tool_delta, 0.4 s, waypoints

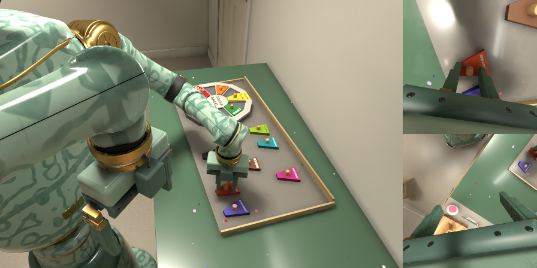R -92 371 247, 0 100 0, 51 0 86, 110. L 64 715 560, 0 100 0, 99 0 -14, 34. Base. Camera 749, -1 67 74, 100 1 0

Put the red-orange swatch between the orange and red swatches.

R500500500500500500500 L501500498500500500467 B500500500
